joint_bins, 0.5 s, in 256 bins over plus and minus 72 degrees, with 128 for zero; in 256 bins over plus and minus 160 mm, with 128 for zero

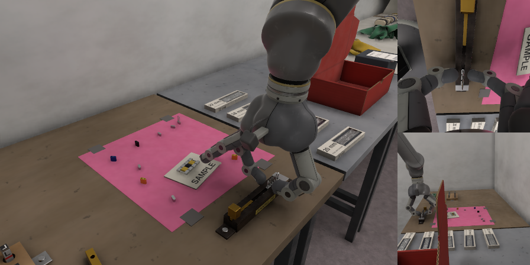R joints -26 22 -6 127 -8 33 21, 467 150 24, 5 -1 -100, 99 -15 5, 15, tips 0 -22 158, 30 123 158, 0 17 160, -30 123 158. Torso joints 687. Base. Camera 316 577 379, 50 -71 -49, -82 -58 0

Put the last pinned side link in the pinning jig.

128 126 128 128 127 131 127 23 128 128 128 128 129 127 128 128 128 128 128 128 128 128 128 128
